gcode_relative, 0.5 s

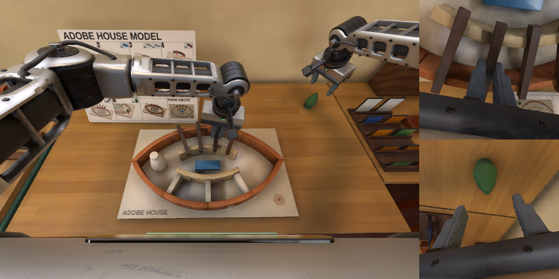R 596 -409 105, 18 -30 -94, 86 51 0, 62. L 405 -22 76, 2 13 -99, 11 99 13, 11. Base. Head 0 58. Camera 109 1 516, 53 0 -85, 0 -100 0

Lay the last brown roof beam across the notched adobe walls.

T2 G91 G1 X0.1 Y3.3 Z-5.0 A-6.0 B1.0 C-0.1 S0.0
